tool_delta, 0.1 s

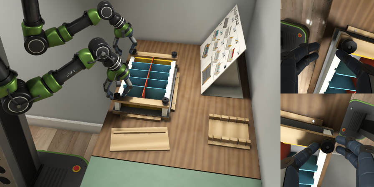R -98 874 1032, -7 100 0, -98 -7 -16, 33, tips 0 -25 146, 12 25 147, -12 24 147. L -77 874 1364, 5 100 0, 100 -5 2, 33, tips 0 26 145, 12 -24 146, -12 -25 146. Base. Camera 1833, 0 64 76, 100 0 0

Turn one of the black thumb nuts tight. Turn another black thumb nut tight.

R499500500500500500501t500500500i500500500m500500500 L529504499500500499497t500498499i500500500m500501500 B500500500
